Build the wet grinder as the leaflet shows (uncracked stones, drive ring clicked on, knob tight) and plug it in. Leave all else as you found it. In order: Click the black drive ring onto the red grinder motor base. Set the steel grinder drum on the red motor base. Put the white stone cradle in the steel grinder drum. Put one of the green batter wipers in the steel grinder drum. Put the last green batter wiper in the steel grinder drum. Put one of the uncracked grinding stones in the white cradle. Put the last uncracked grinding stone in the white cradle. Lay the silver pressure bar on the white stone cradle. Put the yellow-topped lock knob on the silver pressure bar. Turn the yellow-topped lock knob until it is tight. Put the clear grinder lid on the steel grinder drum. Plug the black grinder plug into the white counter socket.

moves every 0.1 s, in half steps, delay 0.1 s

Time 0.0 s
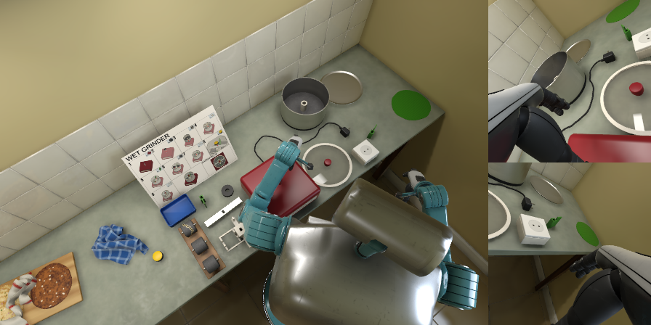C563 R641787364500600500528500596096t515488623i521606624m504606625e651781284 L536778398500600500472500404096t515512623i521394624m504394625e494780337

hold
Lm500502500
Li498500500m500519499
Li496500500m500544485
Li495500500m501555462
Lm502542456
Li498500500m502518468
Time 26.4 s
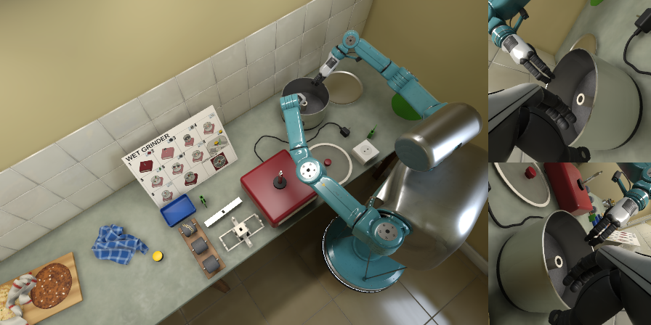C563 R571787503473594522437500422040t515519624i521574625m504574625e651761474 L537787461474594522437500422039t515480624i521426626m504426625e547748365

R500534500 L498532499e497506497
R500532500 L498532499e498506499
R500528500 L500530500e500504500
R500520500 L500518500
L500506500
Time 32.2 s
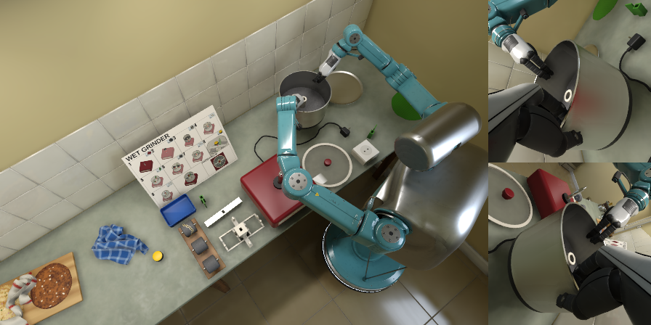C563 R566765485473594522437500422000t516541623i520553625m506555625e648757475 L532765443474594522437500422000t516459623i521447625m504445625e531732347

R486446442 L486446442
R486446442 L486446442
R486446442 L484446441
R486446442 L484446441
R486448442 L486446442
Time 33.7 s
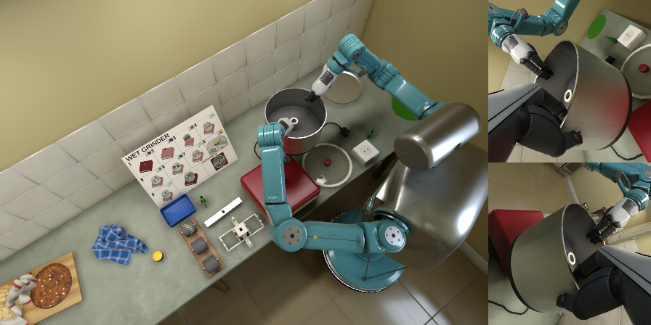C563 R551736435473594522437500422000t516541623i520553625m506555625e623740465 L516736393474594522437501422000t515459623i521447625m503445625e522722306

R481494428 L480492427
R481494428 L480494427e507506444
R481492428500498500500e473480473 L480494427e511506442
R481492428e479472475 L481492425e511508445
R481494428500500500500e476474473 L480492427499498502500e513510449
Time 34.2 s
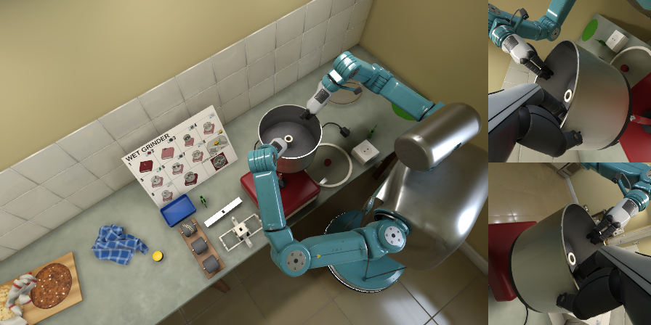C563 R544736416473594522438500422000t516541623i520554625m506555625e615737457 L510736374474594522437501422000t515459623i521447625m503445625e523725290

R481494428e472482467 L480494427e514508452
R482496431e472488464 L480496430e514510455
R484498441 L484498438e514508460
R489502453 L489502450e512506469
R495502475 L496500473
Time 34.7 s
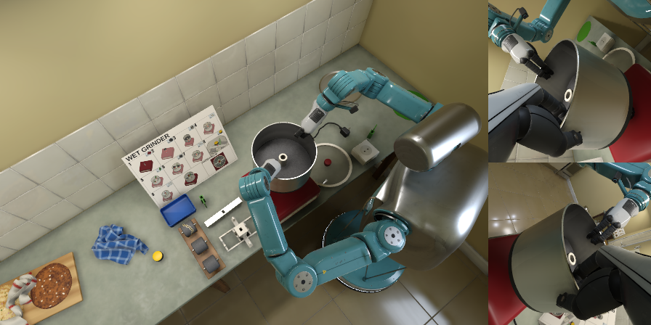C563 R539736398473594522438500422000t516541623i520554625m506555625e607732448 L504737356473594522437500422000t515458623i521447625m503445625e526728277

L499496492
hold
hold
R506496502 L504496501
R506500505 L506500502
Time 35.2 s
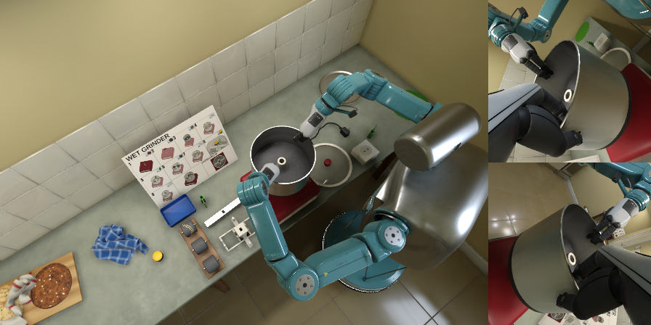C563 R538737396473594522437500422000t516541623i520554625m506555625e606732446 L504737354474594521437500422000t515459623i521447625m503445625e527729275

R505510507 L506508502
R505518504 L504516501
R503520500 L503520500
R503520500 L501520498
R506520499 L503520497
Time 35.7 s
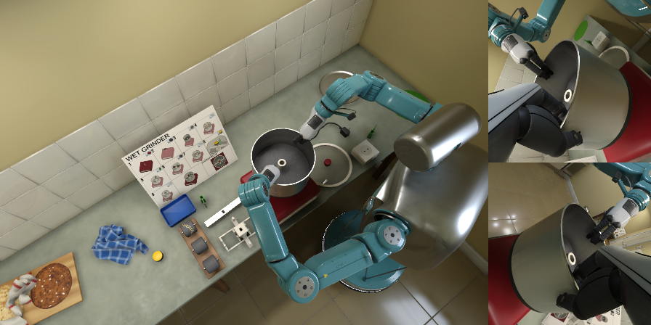C563 R538743397473594522437500422000t516541623i520554625m506555625e606736448 L504743355474594521437500422000t515459624i521447625m503445625e528731274

R506518499 L504518498
R503508500 L503508500
hold
hold
L504492498
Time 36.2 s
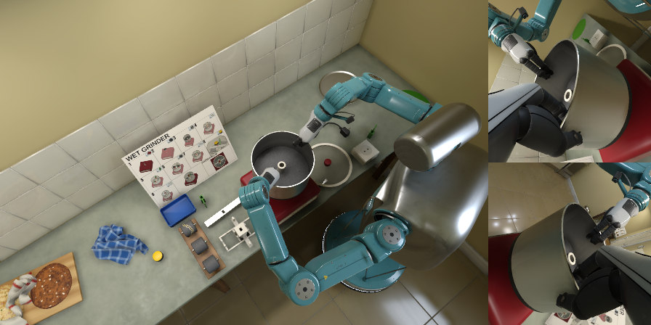C563 R538747397473594522437500422000t516541623i520554625m506555625e607739449 L504747355473594521437500422000t515459624i521447625m503445625e528733272

R506496499 L504496498
R504514501 L504514498
R503532500 L503532497
R503544500 L503544497
R503544500 L501544498
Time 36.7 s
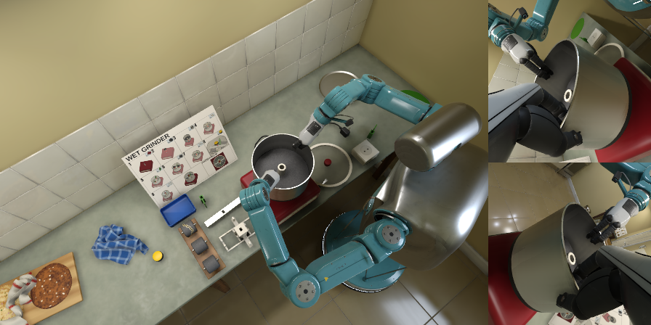C563 R539753396473594521437500422000t516541623i520554625m506555625e607742450 L504753354474594521438500422000t515459624i521447625m503445625e529734271

R506542499 L504542498
R506542499 L504542498
R506542499 L504542498
R504540501 L504540498
R504530501 L504530498
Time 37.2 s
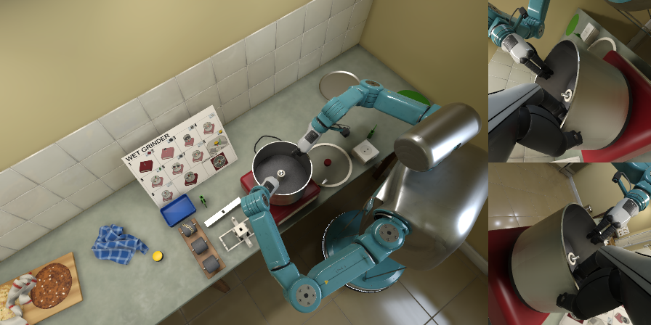C563 R539766396473594521437500422000t516541623i520554625m506555625e610751451 L504766354473594521438500422000t515459624i521447625m503445625e531739267

R504524501t502524488i499483492m499489494 L503524500t502475488i498517491m501510495
R504510501t501509497i500494498m499496499 L503512500500500500500t501491497i499506498m501503499
R506502499t500499500i499500500m500501500 Lt500501500i499499500m500499500
Ri497501500m501501500 Lt500501500i498498500m500498500
Rt500498499i499501499m501502499 Lt500501500i499498500m500498500
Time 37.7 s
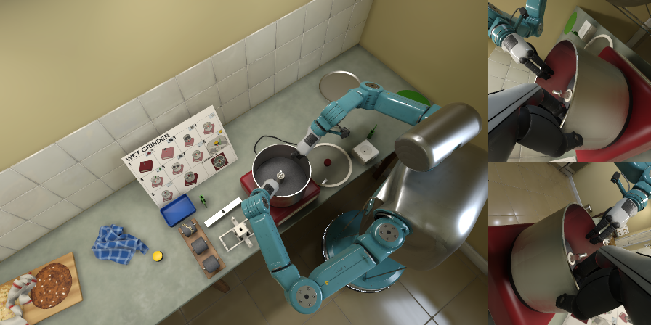C563 R539770396473594521437499422001t516540624i521555625m505556626e611755452 L504770355473594522438500422001t515461624i521446625m503444625e531740266

Ri499502499m501502499 Lt501501500i500498500m500498500
Rt500494500i499505499m500505499 Lt501505500i500494500m500495500
Rt499488501i499512500m499511500 Lt501513500i500489500m500489500
Rt499484501i500516500m498513500 Lt500516500i500485500m500486500
Ri501511501m498510501
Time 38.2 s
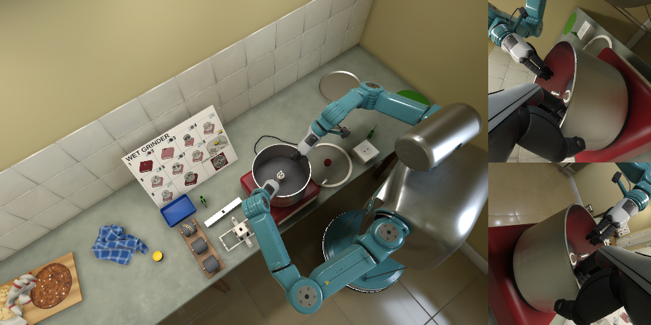C563 R539770396473594522437500422018t515531624i520565625m506565625e611755452 L505771354474594521437500422018t515469624i521437625m503435625e531740266

hold
Lt500502500m501499500
hold
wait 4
R499500502
R497500503 L499500502
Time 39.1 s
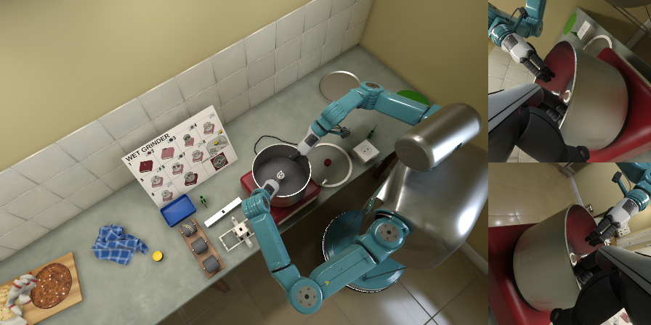C563 R539771396473594522437500422036t515522624i521573626m504572626e611755452 L505771354474594521437500422035t515479624i521428625m504428625e531740266

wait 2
R500500500
hold
R500496500 L500494500
R500466500 L500468500e499486502
R503434503500502500500 L497440500500498500500t500503500i500497500m500497500
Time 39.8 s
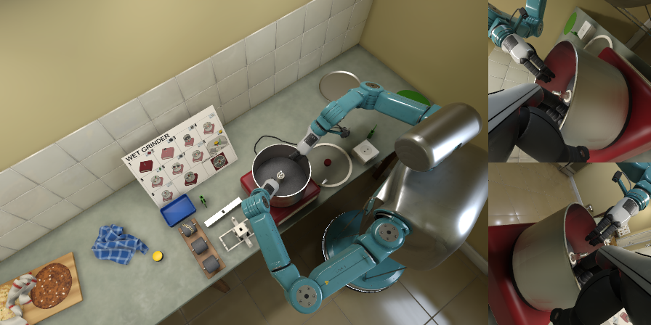C563 R539770397473594522437500422036t515522624i521573626m504572626e611755452 L505770355474594521437500422035t515479624i521428625m504428625e531740266

R515420517497508497500 L481430505498488496500t500508500i500491500m500491500
R526418534494518495500 L460434508498474493500t500514500i500486500m500486500
R540424553489528491500 L435450514495460491500t500512500i500488500m500488500
R553430564488534490500 L418468515494448488500
R560444575487538487500e544466544 L416492517496442486500
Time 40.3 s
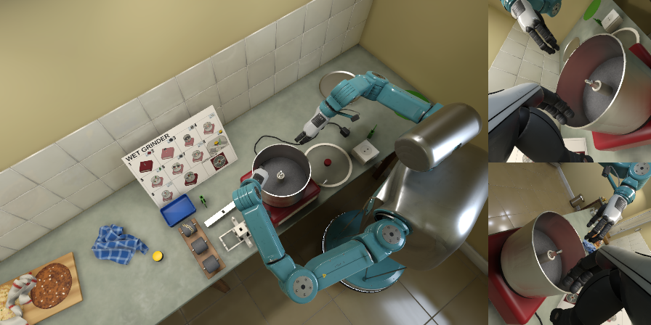C563 R546749405481596520426499433036t515522624i521573626m504572626e612743455 L494754356475596513457501410062t515491624i521414625m504414625e527735273

R564460580484540487500e553474546 L422514516496442486500
R565486584483542489500 L430538513499442486500
R565514584482542490500 L437560511501442486500
R564538580484540492500 L441578509503442487500
R560552575485536493500 L444586509503440487500
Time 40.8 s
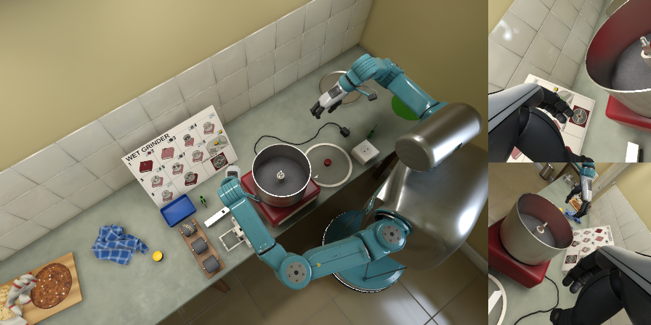C563 R564745427495600509406499465036t515522624i521573626m504572626e628741468 L475762360487599501510502400065t515493624i521413625m504413625e524734282

R550548562487530494500 L447586508503440487500e494516513
R537536546491522495500 L450584508503444487500
R519520524495512496500 L457572506503454490500
R505508507 L468556505504464493500
L482532500503480497500
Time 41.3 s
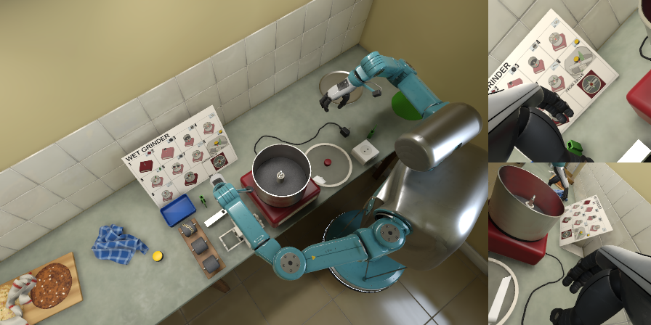C563 R575754439500600500401500486036t515522624i521573626m504572626e645750475 L463783362499600499556500417065t515493624i521413625m504413625e522739287

hold
L500502500
L500500500500500500500
hold
B499501500
B493505499
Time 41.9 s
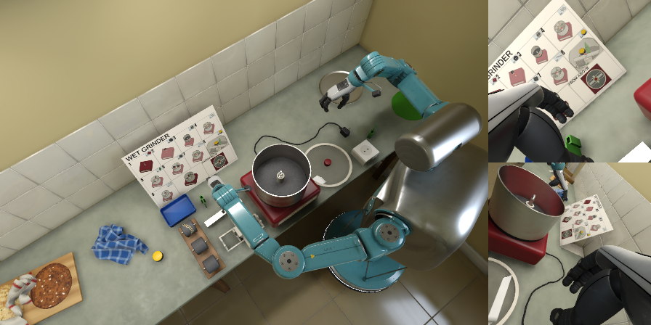C563 R574754438500600500401500485036t515522624i521573626m504572626e645750475 L461785362500600500560500420065t515493624i521413625m504413625e522741288

B482511497
B470519496
B460525495
B454529494
B452531493
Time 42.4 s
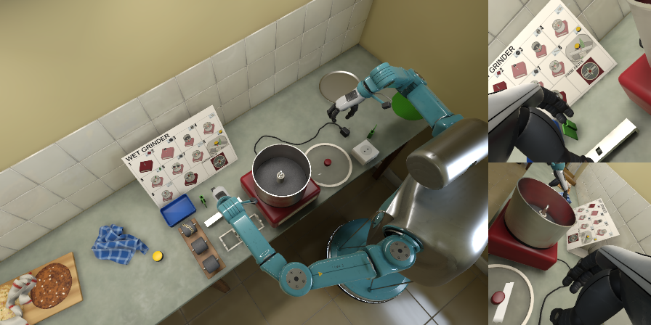C563 R582754423500600500401500487036t515522624i521573626m504572626e652750461 L468785348500600500559500419065t515493624i521413625m504413625e526741276

B454530493
B459526494
B468519496
B480512498
B493505499
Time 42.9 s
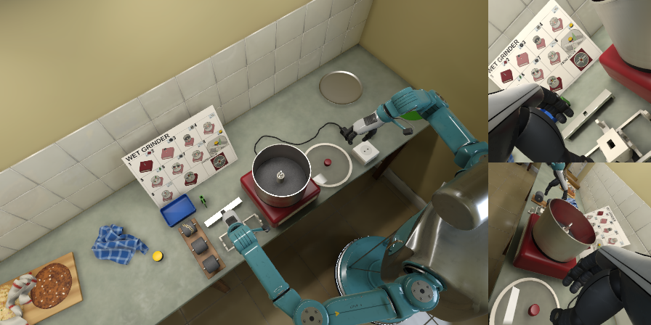C563 R593754399500600500401500489036t515522624i521573626m504572626e664750435 L477785327500600501557500418065t515493624i521413625m504413625e535741252

hold
hold
hold
L501498498
hold
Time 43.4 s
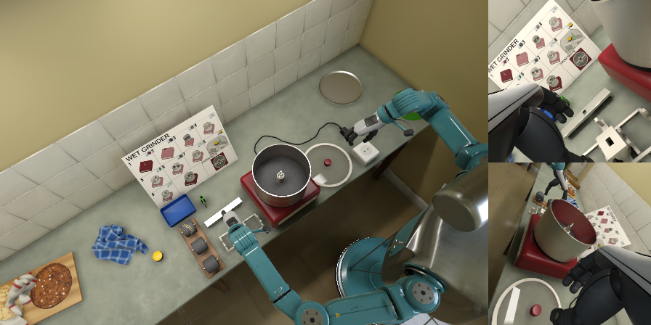C563 R593754399500600500401500489036t515522624i521573626m504572626e665750433 L477785327500600500557500418065t515493624i521413625m504413625e535741250

hold
hold
hold
L502522504
L503542505
L503548505
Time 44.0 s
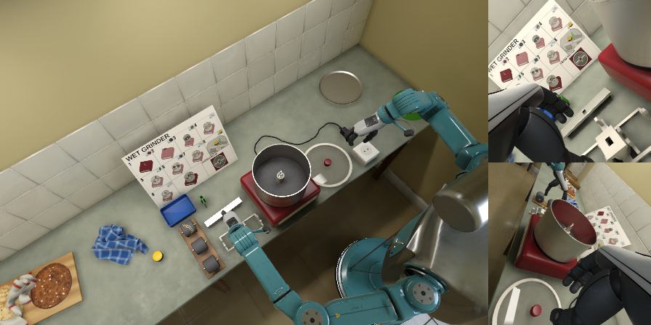C563 R593754399500600500401500489036t515522624i521573626m504572626e665750433 L477787327500600500557500418065t515493624i521413625m504413625e535741250

L503540505
L503524503
hold
hold
hold
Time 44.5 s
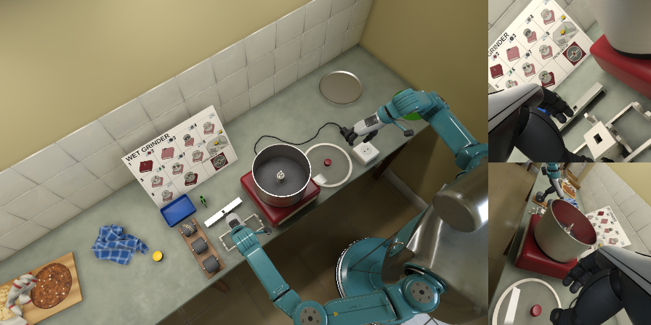C563 R593754399500600500401500489036t515522624i521573626m504572626e665750433 L478795328500600500557500418065t515493624i521413625m504413625e535745251

L506522505
L511542512
L513548513
L511544509
L506538505
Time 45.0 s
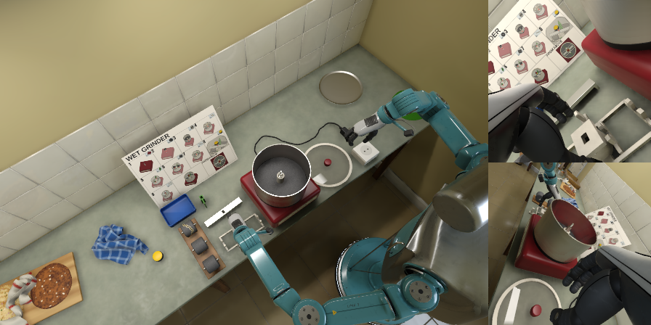C563 R593754399500600500401500489036t515522624i521573626m504572626e665750433 L480803330500600500557500418065t515493624i521413625m504413625e535747251

L502532501
L500520500
L500508500
hold
Lt500496500i500503500m500503500
Lt500494500i500505500m500505500
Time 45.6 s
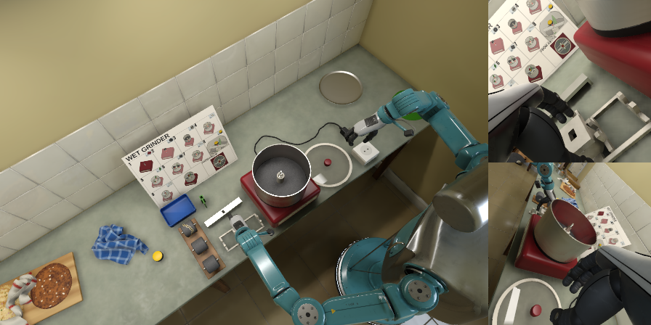C563 R593754399500600500401500489036t515522624i521573626m504572626e665750433 L481809330500600500557500418065t515493624i521413625m504413625e535750252

Lt500494500i500505500
Lt500495500i500505500m500505500
Lt500496500i500505500m500505500
Lt500496500i500505500m500505500
Lt500496500i500505500m500505500
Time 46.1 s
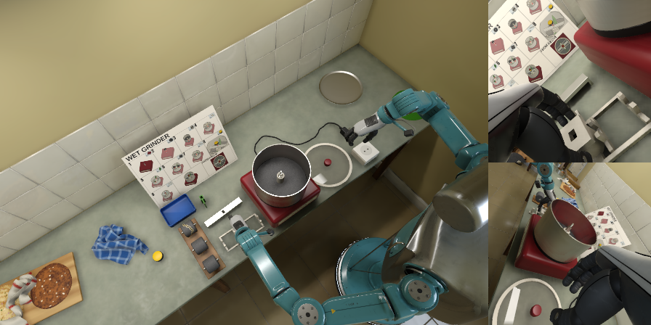C563 R593754399500600500401500489036t515522624i521573626m504572626e665750433 L481809330500600500557500418049t515485624i521421625m504421625e535750252

Lt500496500i500505500m500505500
Lt500496500i500505500m500505500
Lt500496500i500505500m500505500
Lt501500500i500501500m499500500
Lt501491498i500506499m500502499
Lt501480496i499512497m500505498
Lt502474494i499516496m500508498
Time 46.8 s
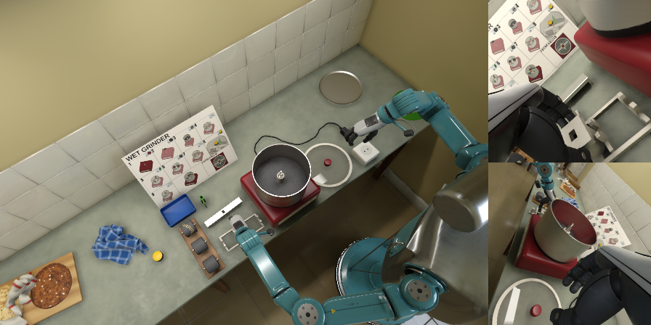C563 R593754399500600500401500489036t515522624i521573626m504572626e665750433 L481809330500600500557500418038t515480624i521427625m504426625e535750252

Lt502475494i499516496m500508498
Lt502474493i500518496m500510498
L500494500
L500470500
L500444500e498472496
L502434501
L502440501
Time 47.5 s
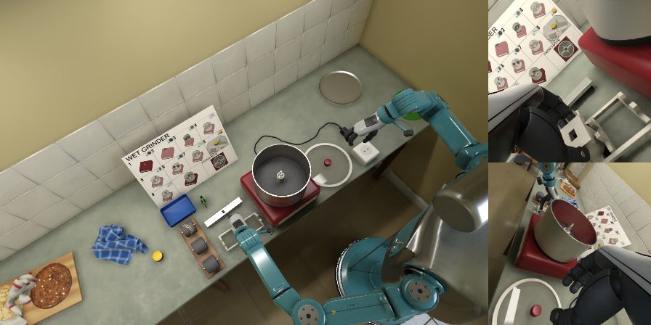C563 R593754399500600500401500489036t515522624i521573626m504572626e665750433 L481803330500600500557500418037t515480624i522428626m504427625e535747251

L500464500
hold
L500498500
hold
L500494500
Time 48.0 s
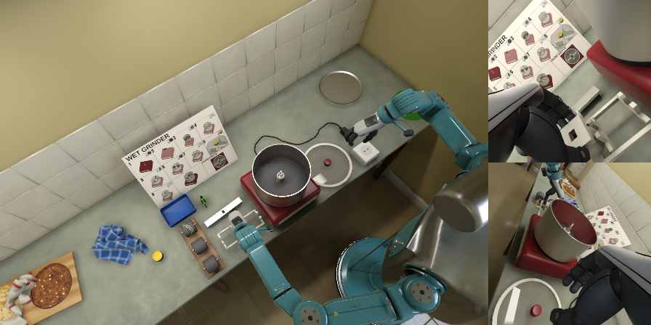C563 R593754399500600500401500489036t515522624i521573626m504572626e665750433 L481795330500600500557500418037t515480624i522428626m504427625e535744251

L500468500
L500438500
L500414500
L500400500
L502394501e500456510
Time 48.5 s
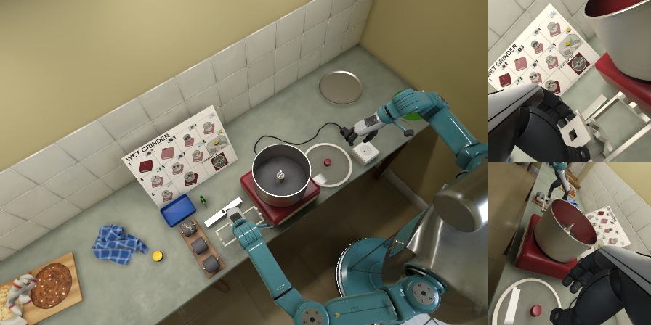C563 R593754399500600500401500489036t515522624i521573626m504572626e665750433 L481781330500600500557500418037t515480624i522428626m504427625e535740251

L502394501e500452516
L500394500499498502500
L503394503
L513400513
L524406527
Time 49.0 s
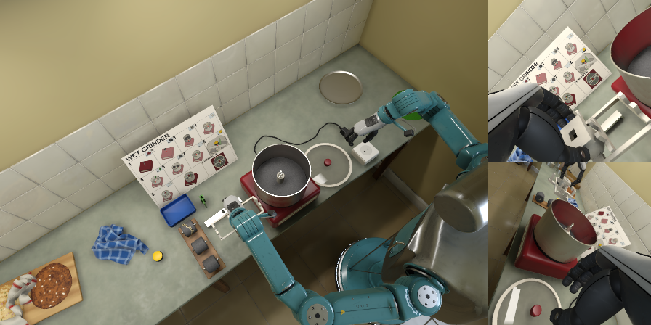C563 R593754399500600500401500489036t515522624i521573626m504572626e665750433 L481752331500600500558500419037t515480624i522428626m504427625e535729255

L542428547
Re499500502 L556452564500498500500e505466535
L564476573e505474535
L568490578e505486535
L569500580e504488542
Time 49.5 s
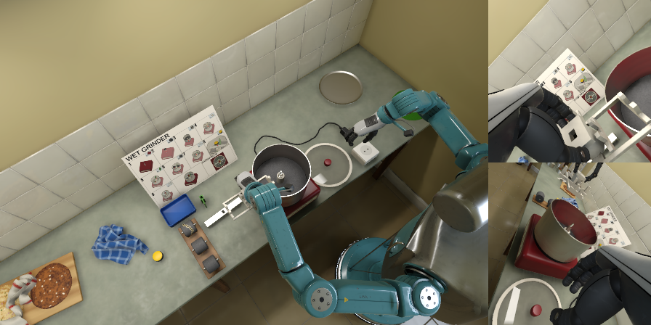C563 R593754399500600500401500489036t515522624i521573626m504572626e665750433 L495738346499600500559500419037t515480624i522428626m504427625e536720265

L571504578
L569510577
L567518576500498500500
L564528573
L559538566e507502545
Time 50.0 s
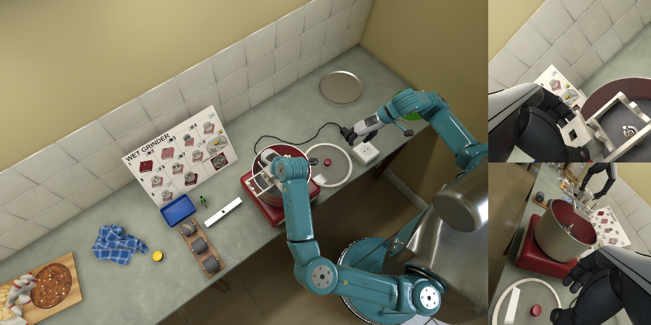C563 R593754399500600500401500489036t515522624i521573626m504572626e665750433 L513741367499600499559500420037t515480624i522428626m504427625e538718278

L542544547
L523548526
L510554510
L503554503
L500552500
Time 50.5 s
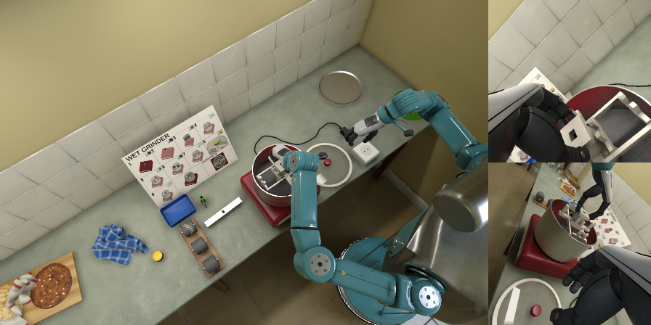C563 R593754399500600500401500489036t515522624i521573626m504572626e665750433 L521755376499600500559500420037t515480624i522428626m504427625e538721285

L498546499
L498528499
hold
hold
hold
L499500502502500501500
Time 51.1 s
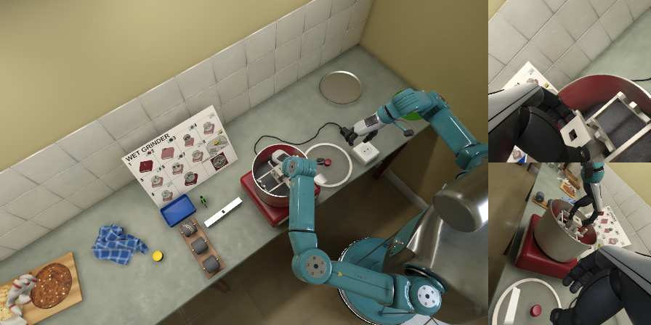C563 R593754399500600500401500489036t515522624i521573626m504572626e665750433 L521762376499600500559500420037t515480624i522428626m504427625e537726284

L499502502
L500510500
L502518501e499500494
L502524501
L500524500
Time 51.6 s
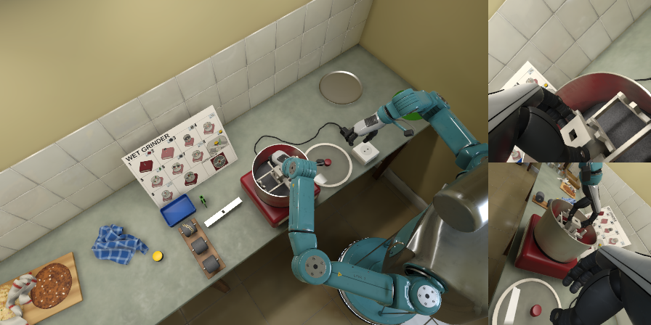C563 R593754399500600500401500489036t515522624i521573626m504572626e665750433 L521765376499600500559501420037t515480624i522428626m504427625e536727283

L500524500
L501522498
L501514498
L500506500
hold
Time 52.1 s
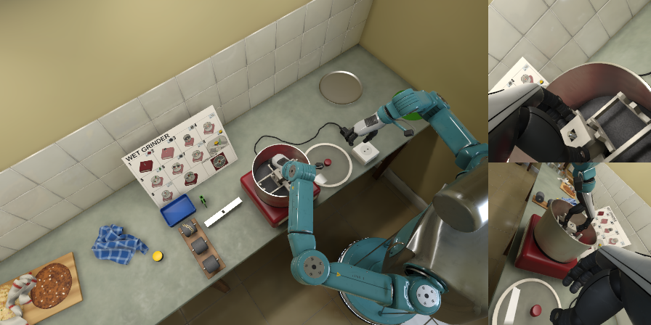C563 R593754399500600500401500489036t515522624i521573626m504572626e665750433 L521771376499600500559501420037t515480624i522428626m504427625e536729283

hold
L500506500
L500514500
L500518500
L500518500t502480496i499513497m501507498
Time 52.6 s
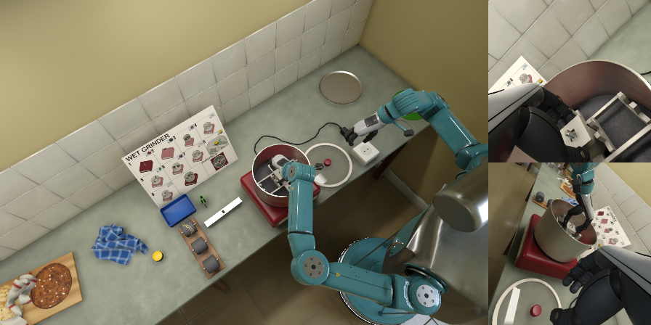C563 R593754399500600500401500489036t515522624i521573626m504572626e665750433 L521772376499600500559501420037t515480624i522428626m504427625e536730283

Lt501493499i499504499m500503499
Lt500501500i500499500m500499500
Lt500501500
L500500500t500501500i501498500m500498500
Lt500502500i500498500m500497500
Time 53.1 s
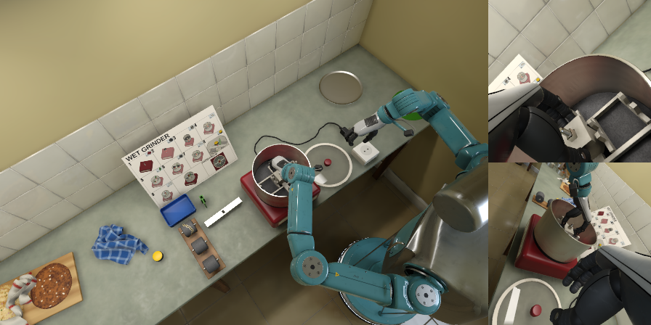C563 R593754399500600500401500489036t515522624i521573626m504572626e665750433 L521775376499600500559501420041t515482625i522426626m504426626e536731283

Lt500505500i500494500m500494500
Lt500506500i500493500m500494500
Lt500504500i500495500
hold
Li499499500
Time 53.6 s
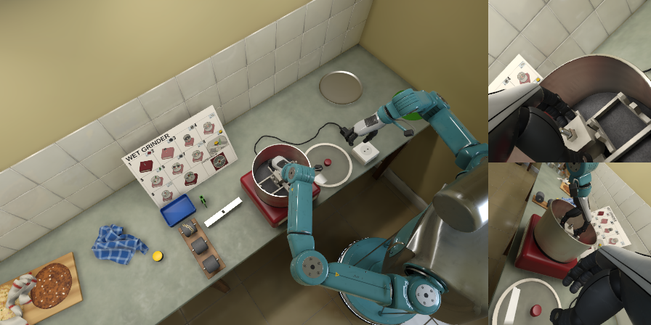C563 R593754399500600500401500489036t515522624i521573626m504572626e665750433 L521775376499600500559501420053t515488625i522419626m504419626e536731283

hold
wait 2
L500476500
L500452500
L500438500
L501438498
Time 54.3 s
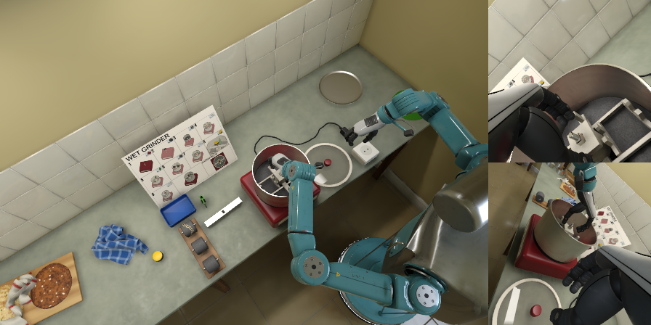C563 R593754399500600500401500489036t515522624i521573626m504572626e665750433 L521768376499600500559501420054t515488625i521419626m504419626e536729283

L500444500
L502456501e507472504
L502474501e505484504
L500490500e502494501
hold
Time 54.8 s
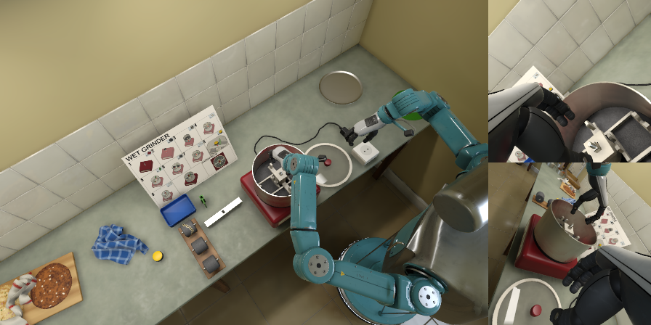C563 R593754399500600500401500489036t515522624i521573626m504572626e665750433 L522757376499600500559501420054t515488625i521419626m504419626e537723284

hold
hold
Lt500502500i499496500m500505498
Lt500509501i498488501m500521488
Lt500518500i496481500m501534469
Lt501521498i496482498m502530460
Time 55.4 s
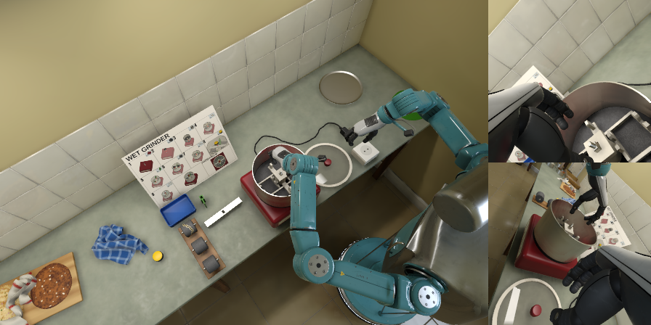C563 R593754399500600500401500489036t515522624i521573626m504572626e665750433 L521757376499600500559501420057t515494625i520410627m504433618e537723284

Li497488497m502516463
Li498495498
hold
Lm500500497
hold
hold
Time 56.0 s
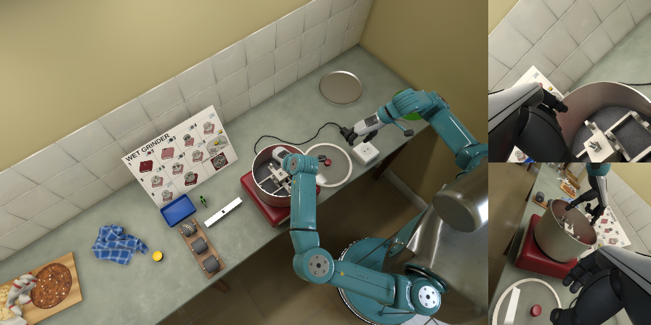C563 R593754399500600500401500489036t515522624i521573626m504572626e665750433 L521757376499600500559501420070t516512623i515397624m506456574e537723284

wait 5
R500478500 L500472500t500490502i500506501
R500454497 L500446500t500484502i500512501
R501438496 L500440500t500484501i500511500
R500434497e484450497 L500450500t500489500i500507499
R498442496e491446498 L500470500t500491499i500507499
